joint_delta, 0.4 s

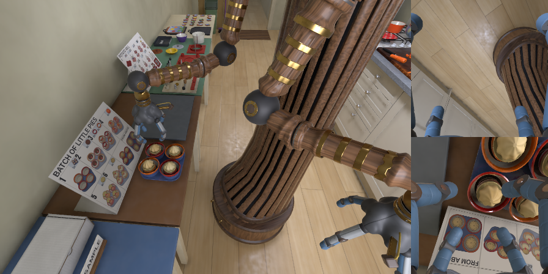R joints -6 8 -7 87 1 -95 -23, 590 -135 138, 0 0 -100, 81 58 0, 91, tips 0 -56 179, 56 0 178, 0 55 178, -54 0 179. L joints -23 26 128 120 -20 -103 53, 110 590 223, 0 0 -100, 97 -25 0, 195, tips 0 110 179, 110 0 179, 0 -110 179, -110 0 179. Torso joints 707. Base. Camera 580 623 841, -23 -66 -72, -94 34 -1

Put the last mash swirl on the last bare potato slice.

R563442544588491465394519t500491500i510500500m500510500r490500500
